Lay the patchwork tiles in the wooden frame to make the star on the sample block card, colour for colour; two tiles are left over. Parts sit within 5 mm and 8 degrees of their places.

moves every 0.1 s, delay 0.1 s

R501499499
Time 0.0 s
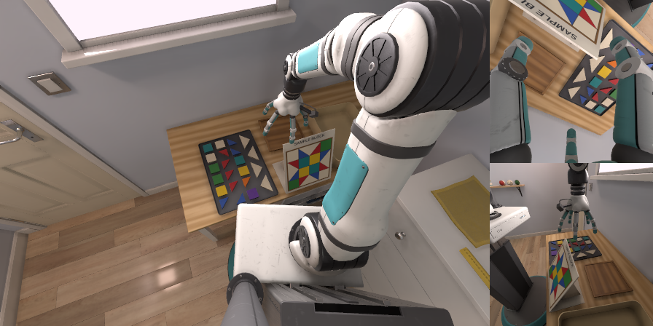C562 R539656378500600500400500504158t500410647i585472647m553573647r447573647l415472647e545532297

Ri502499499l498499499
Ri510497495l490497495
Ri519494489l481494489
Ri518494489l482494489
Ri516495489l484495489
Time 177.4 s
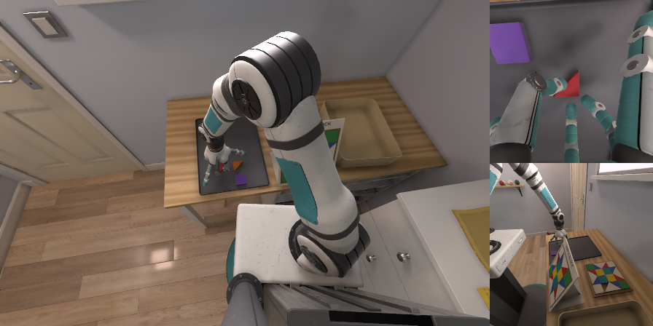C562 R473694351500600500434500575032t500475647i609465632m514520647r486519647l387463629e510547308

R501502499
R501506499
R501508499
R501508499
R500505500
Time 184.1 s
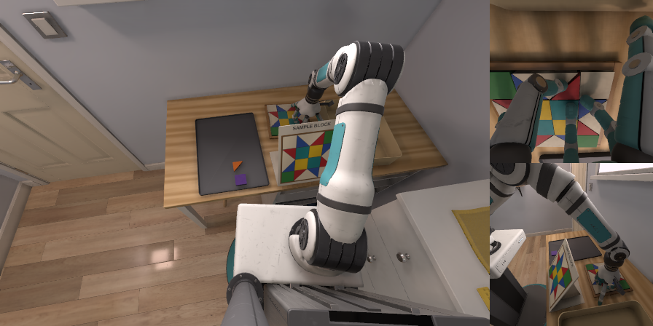C562 R573695412500600500423500436030t500477647i606466636m513518647r486518647l396466636e560565336

Rm501501500l498500499
Rl498499499
hold
Rl501500501
hold
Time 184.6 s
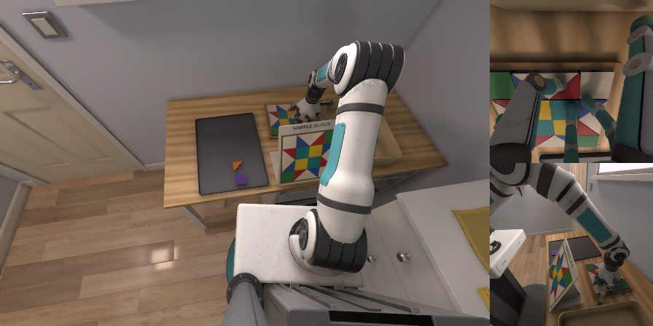C562 R573695412500600500423500436033t500475647i606466635m514520647r485519647l393465634e560565336

hold
R501496499
R500492499t500498500m501502500r499502500
R495488497t500495500i503499498m504504500r497505500l497500498
R487485495t500492500i505498496m505507500r495507500l495499496
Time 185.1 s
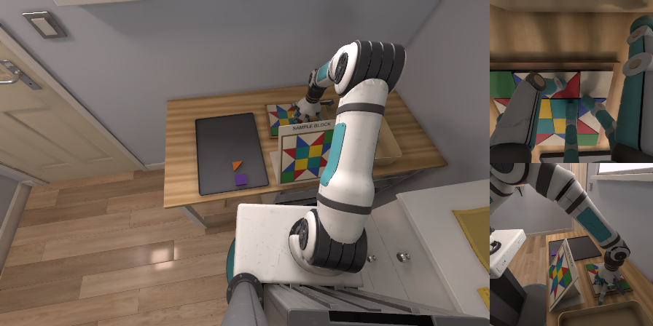C562 R573694412500600500423500436034t500474647i606466635m514520647r485520647l395465636e560564335

R474479492t500490500i506498495m507509500r494509500
R462474488t500490500m507510500r493509500l496499496
R451471484t500490500m507510500r493509500l496499496
R445470482i502499498r495507500
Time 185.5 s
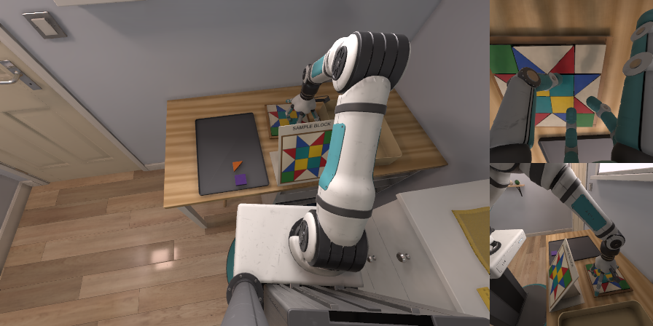C562 R563686408500600500423500436055t500464647i611464631m520528647r480528647l390464632e554557330

R443470482m503504500
R443470482
R443472481
R444474481
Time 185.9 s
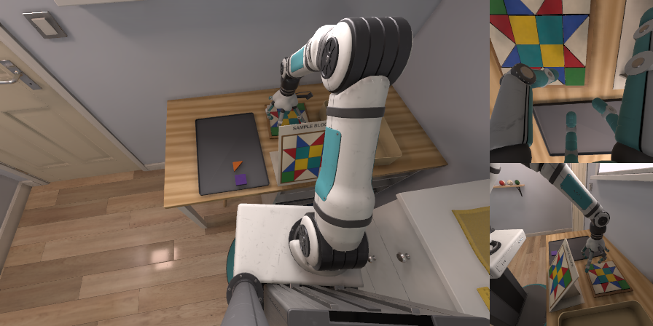C562 R542675402501600501423501436070t500457647i613463629m525535647r475534647l391465633e543547321

R449478483
R456483486
R470491490
R483498494
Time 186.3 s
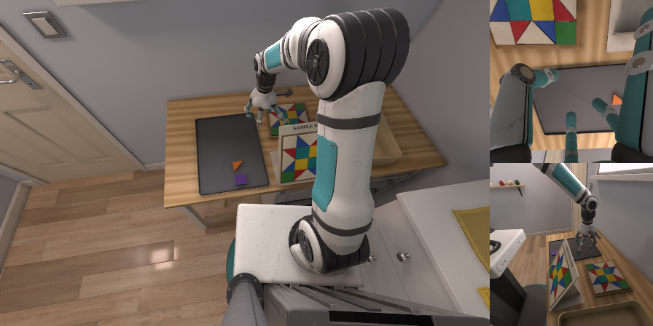C562 R518664395501600501423501436070t500457647i613463629m525535647r474535647l391465633e535542313

R494500497
R498500499
hold
R501499499
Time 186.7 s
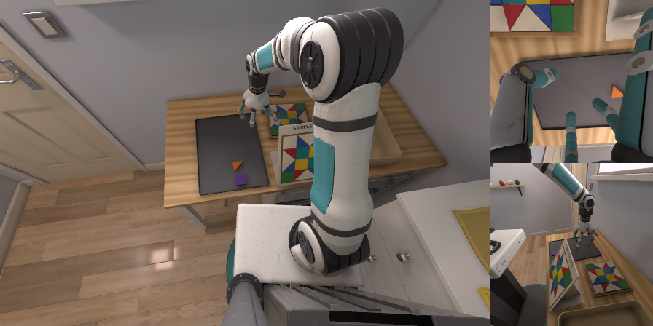C562 R511664393500600500423500436070t500457647i613463629m525535647r474535647l391465633e534542313

hold
hold
hold
R502499499
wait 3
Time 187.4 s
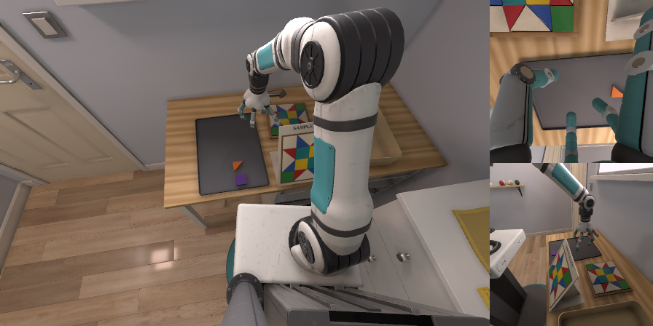C562 R512664393500600500423500436070t500457647i613463629m525535647r474535647l391465633e534542313

hold
hold
hold
hold
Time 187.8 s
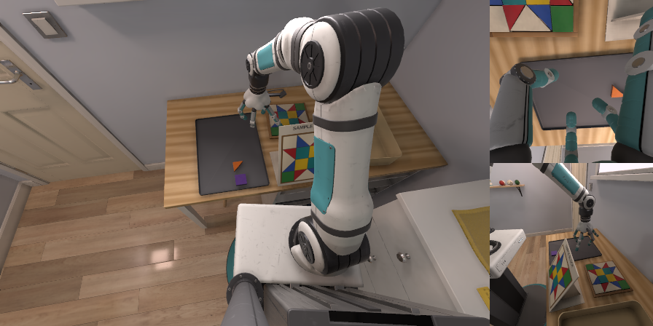C562 R512664393500600500423500436070t500457647i613463629m525535647r474535647l391465633e534542313

hold
hold
hold
hold
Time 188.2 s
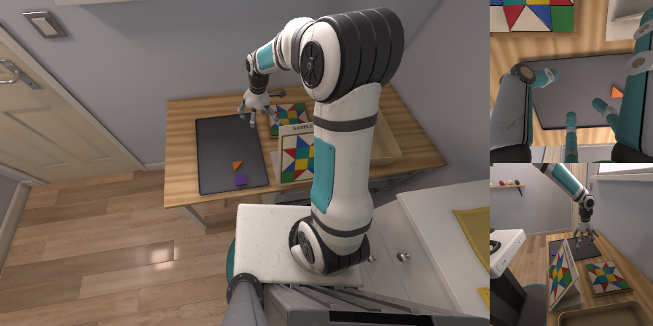C562 R512664393500600500423500436070t500457647i613463629m525535647r474535647l391465633e534542313

done
